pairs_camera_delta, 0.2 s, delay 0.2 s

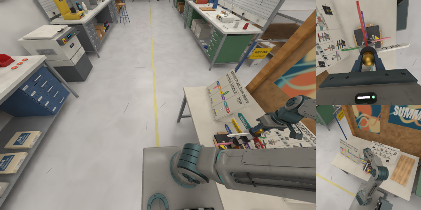R 550 139 577, 0 60 80, -100 -4 2, 33. Base. Camera 834, 0 -61 -80

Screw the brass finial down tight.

position x=-2 y=+2 z=+0 rotation rx=-0.7 ry=+31.0 rz=+41.8 grip=-6 | base forward=+0 left=+0 turn_left=+0.0
